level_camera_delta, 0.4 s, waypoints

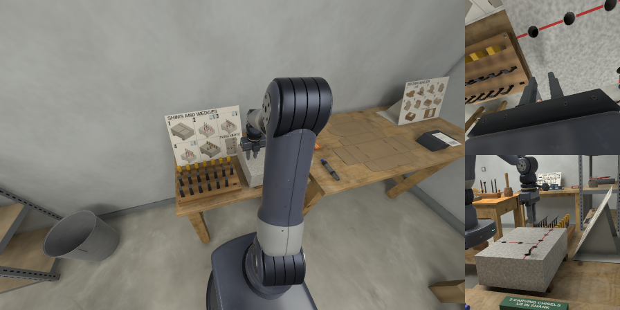R 94 571 515, 0 100 1, 97 0 26, 26. Base. Camera 699, 0 74 68, 100 0 0

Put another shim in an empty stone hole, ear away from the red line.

R376537415500499501500 B500500500
